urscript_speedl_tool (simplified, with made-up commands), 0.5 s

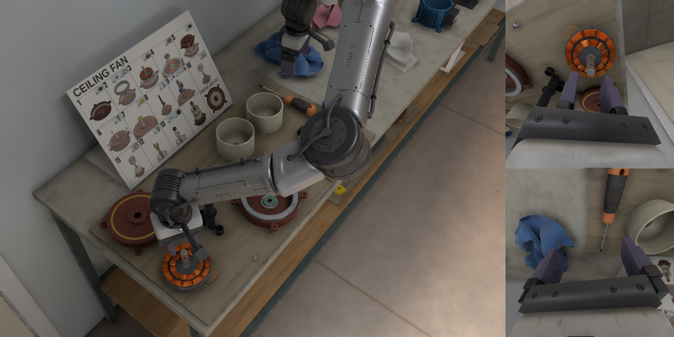R 119 968 1189, 0 100 0, -42 0 -91, 94. L -155 972 589, 1 100 0, -93 1 -37, 36. Base. Camera 1105, 0 78 63, 100 0 0

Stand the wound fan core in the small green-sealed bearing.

right: speedl(in_tool([0.000, 0.000, 0.000, 0.00, 0.00, 0.00]), a=5)
right: rq_move(0)
left: speedl(in_tool([0.000, 0.002, 0.016, 0.00, 0.00, 0.00]), a=5)
left: rq_move(157)
set_base([0.000, 0.000, 0.000])
